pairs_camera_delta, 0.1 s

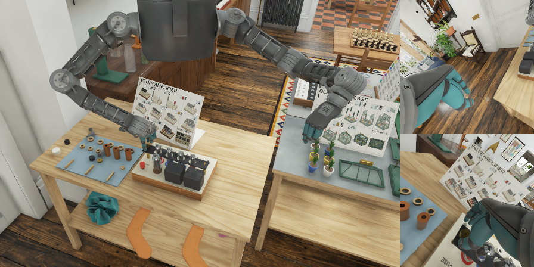R -260 52 1473, -3 77 63, 21 -61 76, 44, tips 15 16 125, 23 75 126, 6 74 126, -10 41 66. L 368 18 1015, -8 79 61, 77 -35 54, 4, tips 15 -33 124, 16 -61 125, 7 -43 74, -10 -40 66. Base. Camera 1936, 3 -77 -63

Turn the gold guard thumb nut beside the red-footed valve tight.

R: position x=-4 y=-4 z=+5 rotation rx=+0.1 ry=+0.0 rz=+0.0 grip=-15 thumb thumb_x=+1 thumb_y=+8 thumb_z=-1 middle middle_x=+0 middle_y=+1 middle_z=+0 ring ring_x=+0 ring_y=+0 ring_z=+0 | L: position x=+0 y=+0 z=+0 grip=+1 thumb thumb_x=+0 thumb_y=+0 thumb_z=+0 index index_x=-1 index_y=+1 index_z=+0 middle middle_x=+0 middle_y=+0 middle_z=+0 ring ring_x=+0 ring_y=+0 ring_z=+0 | base forward=+0 left=+0 turn_left=+0.0
